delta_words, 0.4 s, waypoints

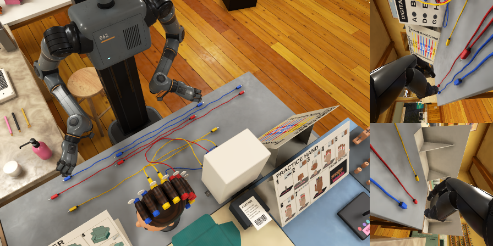R -550 1102 461, -64 65 -41, 37 -20 -91, 12, tips 16 26 124, 25 66 124, 6 44 75, -13 40 67. L 49 1102 867, 62 65 44, -70 21 68, 12, tips 16 -26 124, 25 -66 124, 6 -44 75, -13 -40 66. Camera 1196, -1 84 54, 100 1 0

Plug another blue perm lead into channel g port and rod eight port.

R left 5 down 76 ccw 1 close 1t500500500i500500500m500500500r500500499 L right 8 down 76 away 4 cw 1 close 1t500500500i499500500m500500500r500500499
